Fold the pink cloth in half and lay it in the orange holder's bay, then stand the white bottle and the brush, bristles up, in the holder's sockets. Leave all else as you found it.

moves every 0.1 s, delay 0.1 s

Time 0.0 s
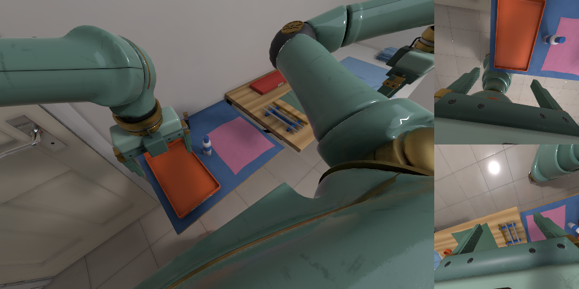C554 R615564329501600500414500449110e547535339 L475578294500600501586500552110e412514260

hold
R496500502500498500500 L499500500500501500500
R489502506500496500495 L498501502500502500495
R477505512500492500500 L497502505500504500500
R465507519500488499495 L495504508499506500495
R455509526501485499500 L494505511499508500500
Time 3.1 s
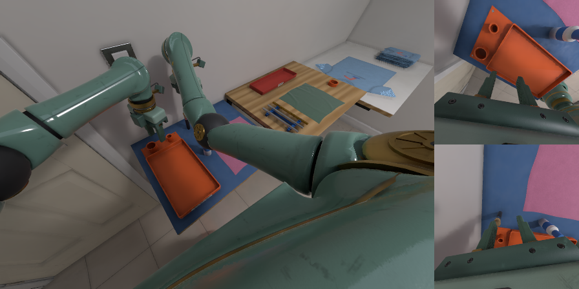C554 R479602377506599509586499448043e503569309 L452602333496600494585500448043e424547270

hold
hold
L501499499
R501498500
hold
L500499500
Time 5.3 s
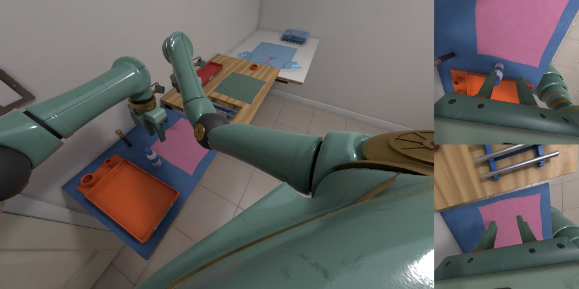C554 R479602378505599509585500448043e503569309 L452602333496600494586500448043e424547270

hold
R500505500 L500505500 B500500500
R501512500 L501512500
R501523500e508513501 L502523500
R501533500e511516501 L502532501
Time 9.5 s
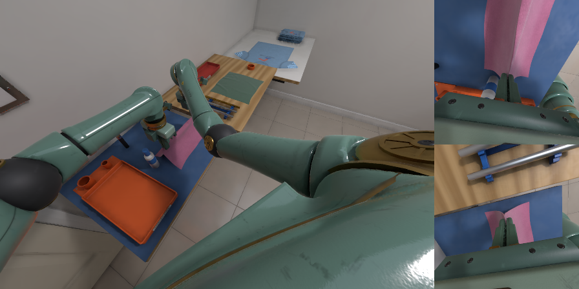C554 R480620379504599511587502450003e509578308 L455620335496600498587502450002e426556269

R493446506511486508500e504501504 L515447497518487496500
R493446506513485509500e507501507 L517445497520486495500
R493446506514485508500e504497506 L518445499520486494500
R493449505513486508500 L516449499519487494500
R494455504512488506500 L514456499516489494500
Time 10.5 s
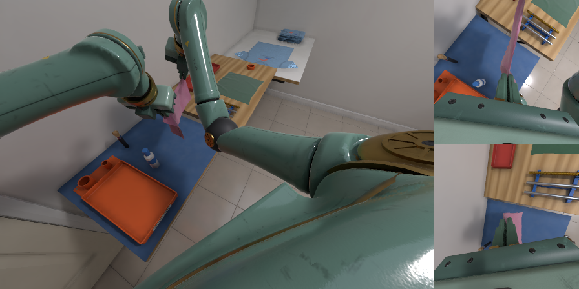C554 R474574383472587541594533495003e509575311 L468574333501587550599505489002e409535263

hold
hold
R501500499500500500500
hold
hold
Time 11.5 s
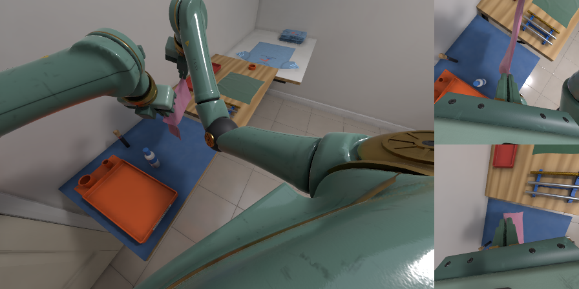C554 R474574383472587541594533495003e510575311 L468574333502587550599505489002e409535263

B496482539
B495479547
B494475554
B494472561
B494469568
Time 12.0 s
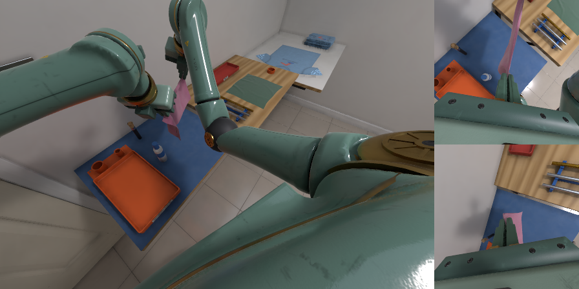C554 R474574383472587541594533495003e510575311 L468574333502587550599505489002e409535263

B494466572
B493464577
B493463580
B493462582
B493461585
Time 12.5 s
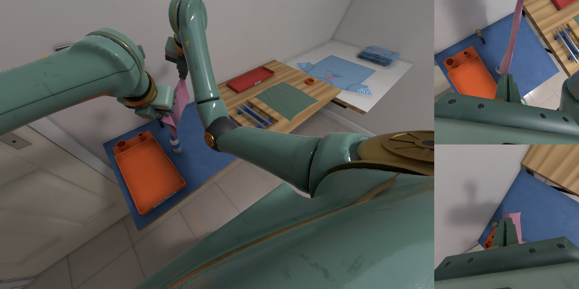C554 R474574383472587541594533495003e509575311 L468574333502587550599505489002e409535263

B493461584
B493461583
B493462581
B493463579
B493466574
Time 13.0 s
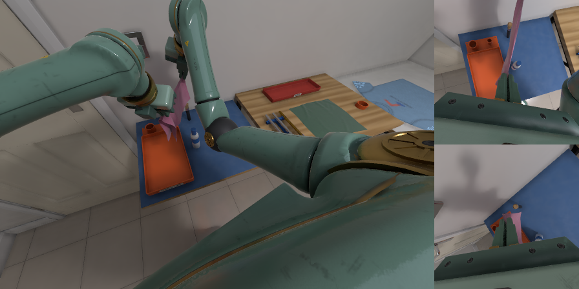C554 R474574383472587541594533495003e509575311 L468574333502587550599505489002e409535263

B494468570
L500499499 B494470564
B494473558
B495476552
B496480544
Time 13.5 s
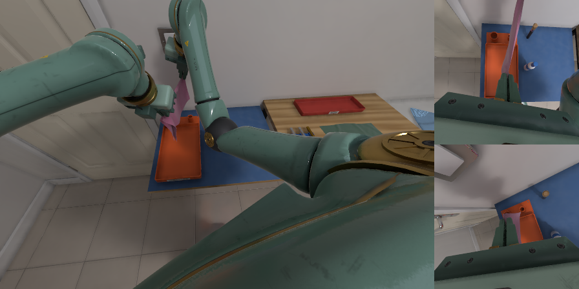C554 R474574383472587541594533495003e509575311 L468574333502587550599505489002e409535262

B496484536
B497487528
B498491518
B499496508
hold
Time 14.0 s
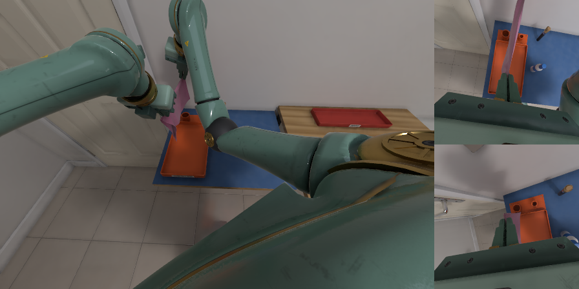C554 R474574383472587541594533495003e509575311 L468574333502587550599505489002e409535263

hold
hold
hold
hold
hold
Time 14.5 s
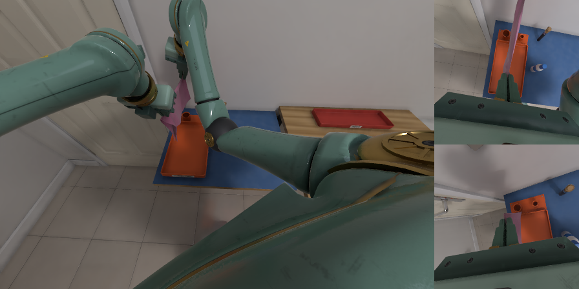C554 R474574383472587541594533495003e509575311 L468574333502587550599505489002e409535263

hold
hold
hold
hold
hold
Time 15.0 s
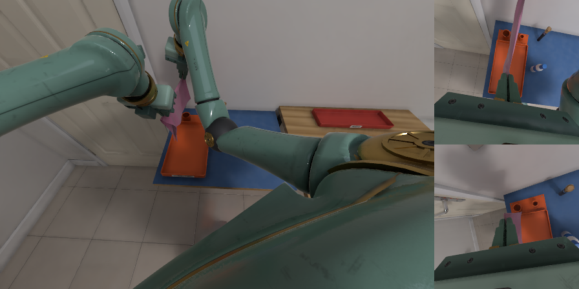C554 R474574383472587541594533495003e509575311 L468574333502587550599505489002e409535263

hold
hold
hold
hold
R496505498500500499500 L497505497499499500500
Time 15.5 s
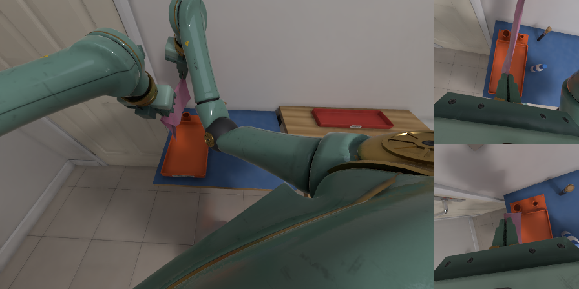C554 R474574383472587541594533495003e509575311 L468574333502587550599505489002e409535263

R490512495499500497500 L492512495498499501500
R481523492498499494500e500504497 L484523492497498502500
R474531489497499492500e503505499 L477532488496497503500
R470540487496499491500e501503499 L473540486495496503500
R468543486496499491500e496499496 L472543485494496504500
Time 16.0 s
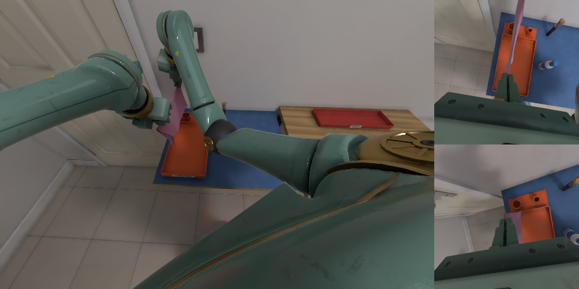C554 R466583381479590538597525495003e509576310 L461583330498589546599507491002e405540260

R470546487496499492500e494497496 L474546486494497503500
R476548489497499494500e494498495 L480547489496497503500
R490544493498499496500e498505494 L492544493498498501500
R504538496499500497500e503513493 L505537496499500499500
R518530498500500497500e510520494 L518529497499501497500
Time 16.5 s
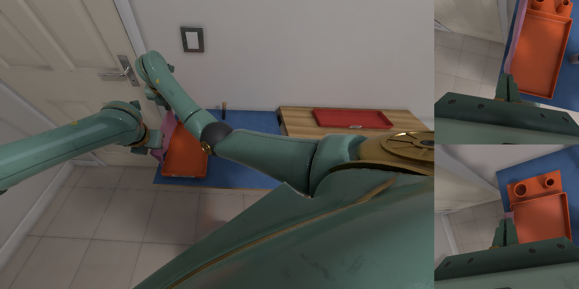C554 R454608375491594532599511495003e507576308 L450608325492592538599511496002e402552255

R527522499501500496500e515523495 L528522498500501496500
R532517498500501496500e518523496 L533517498500500496500
R534518497500501496500 L534517497500501496500
R533519498500501495500 L533518497500501495500
R532521499500501495500 L532519497500501495500
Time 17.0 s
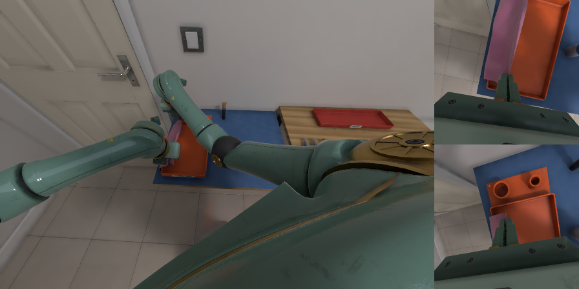C554 R465619374497595531600505494003e515588305 L462619324497593537600505495002e408561258

R531522498499501494500 L532521497500501495500
R531523498499501494500 L531522498500501494500
R528521498500501494500 L528522498500501493500
R525520499500501493500 L524520497500501493500
R517515499500501494500 L517514498500501494500
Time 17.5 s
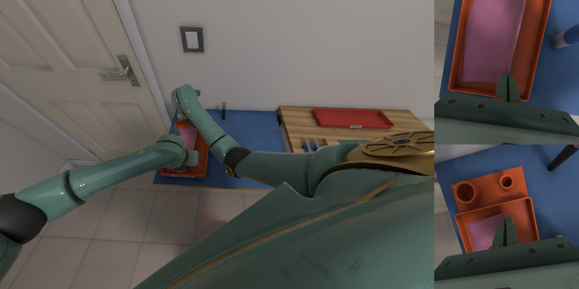C554 R483632373507595531600495493003e523596301 L479632323508593536600494493002e417571260

R510510499500501495500 L510509499500501496500
R505504499 L505504499500501497500
L502501499
hold
hold
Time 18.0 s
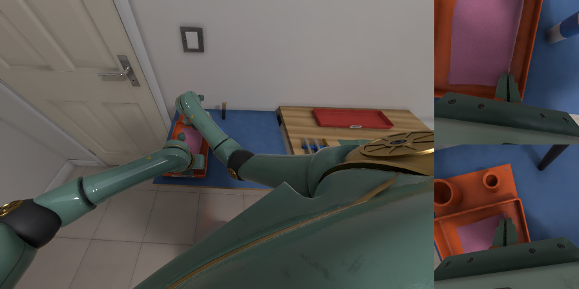C554 R488637373514594530599488492003e525598301 L485636323515592536599488491002e420575259

hold
hold
R500500500
hold
hold
R500500500
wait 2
L501501499
R501499500500500500509 L501501499500500500510
R503499500 L503500499500500500509
R504498500500500500509 L504499500500500500509
R505495500e506501503 L505495500
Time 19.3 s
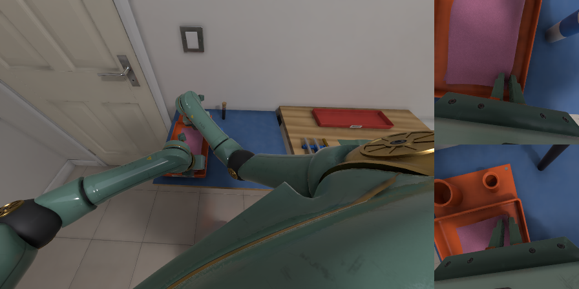C554 R488637373514594530599488492012e525598301 L485636322515592536599488491012e420575259

R505490500500500500505e507500505 L504490500500500500507
R504482499 L503481499
R504474498500499500500 L500474498
R506467495500495501500 L493468495
R509464490501491503500 L484464491
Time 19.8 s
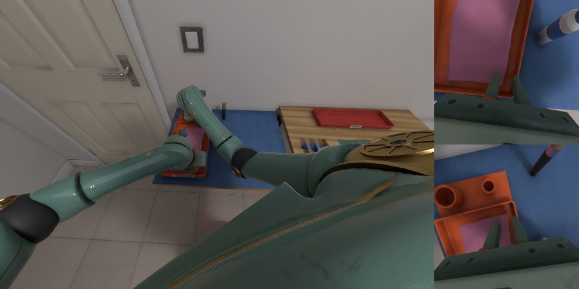C554 R491629372514594531599488492026e528598303 L487629322515592536599488491026e420572260

R516464483502485505500e534510505 L473464485
R522467476503480506513e547512504 L465466479
R527471472504476506500 L460469476
R529473469505475506536 L458469474
R527478471506476506500 L460472475
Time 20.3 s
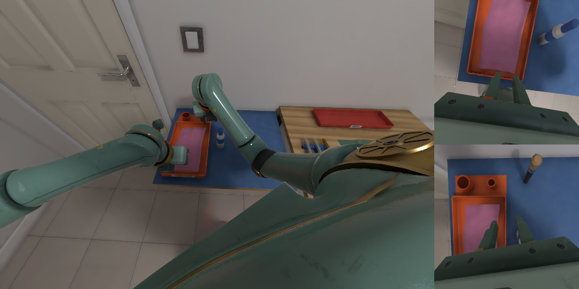C554 R500612362496593537598496521039e547603304 L472611313515592537599488491026e403561253

R524482474506479505500 L464475478
R518487481504485503500 L474482484
R512492488502490502500 L483489490
R506497495501495501500 L492495495
R503499498500498500503
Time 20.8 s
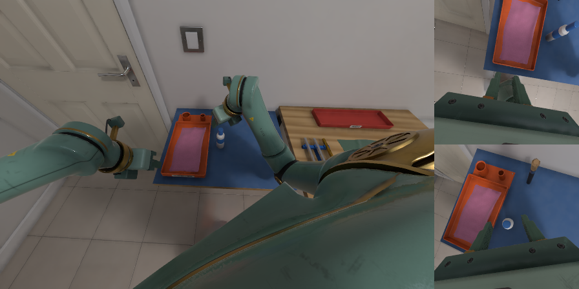C554 R510603351476588541586500552062e563607298 L456600304515592537599488491026e389552241

R501500500500500500500
R500500500
hold
hold
hold
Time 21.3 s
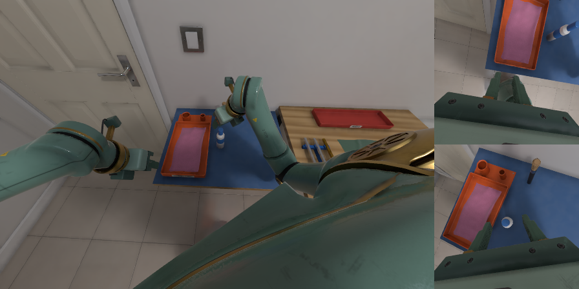C554 R511603350475588541585500553065e564608297 L455600303515592536599488491026e389552240

R499503501
R497508501
R495517501
R495525502500500500495
R496532501
R497536500500500500494e484512463
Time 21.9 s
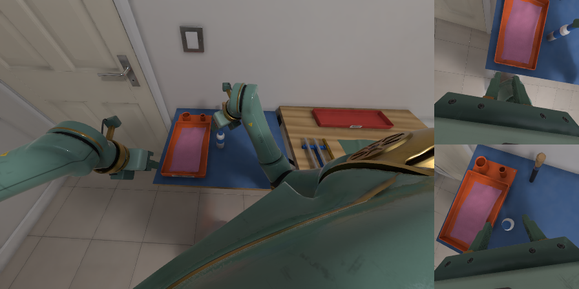C554 R509610351475588541585500553060e558611290 L455600303515592536599488491026e389552240

R499534499
R500529499 L500499500
R501521499
R501513500
R500506500
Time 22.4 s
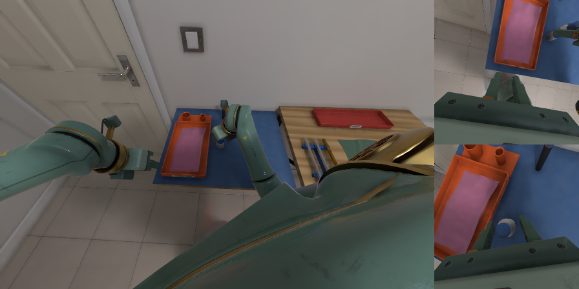C554 R508626351474588540585500553054e552615275 L455600303515592536599488491026e389552240

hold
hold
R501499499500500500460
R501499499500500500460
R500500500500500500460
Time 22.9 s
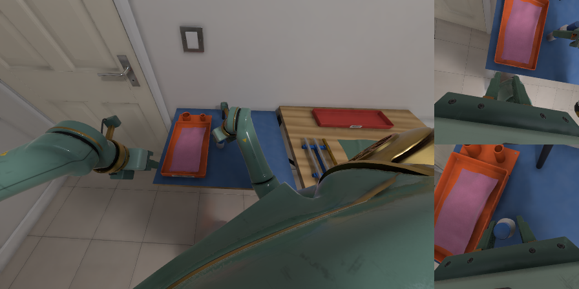C554 R508627351474588541585500553033e551615274 L455600303515592536599488491026e389552240

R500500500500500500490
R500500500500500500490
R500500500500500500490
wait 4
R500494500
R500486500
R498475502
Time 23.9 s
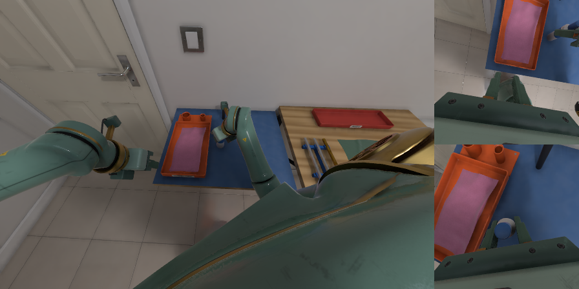C554 R508626351475588541585500553033e552615274 L455600303515592536599488491026e389552240

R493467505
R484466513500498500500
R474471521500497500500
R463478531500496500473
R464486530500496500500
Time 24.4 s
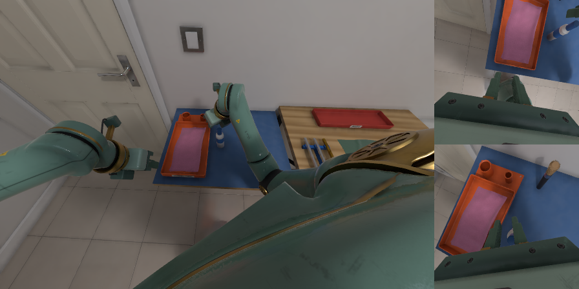C554 R500611358474588540584499555023e550610291 L455600303515592536599488491026e389552240

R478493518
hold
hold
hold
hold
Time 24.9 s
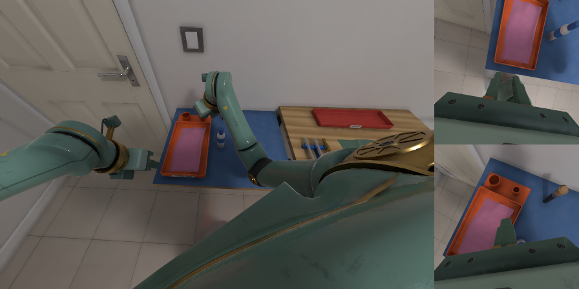C554 R493608365473588539582500557000e541605299 L455599303515592536599488491026e389552240

R504498497500500500508
R510496493500499500540
R519494487500499500540
R526493483500499500531
R529492481500498500500
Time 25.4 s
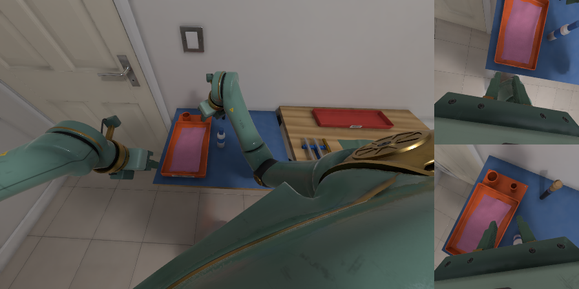C554 R498606361472588539581499558056e546606299 L455600303515592536599488491026e389552240

R528492481
R522494485499499500500
R514496490
R506498495
R502499498
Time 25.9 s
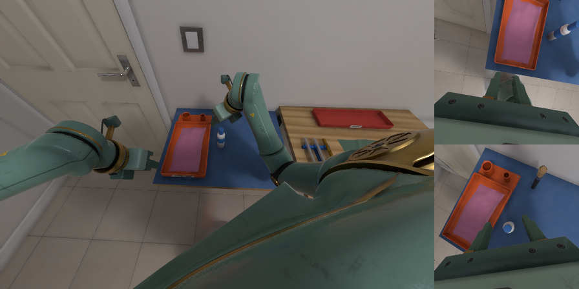C554 R509603354472588539580500560064e560608298 L455600303515592536599488491026e389552240

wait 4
R501500500
hold
hold
hold
R501504499
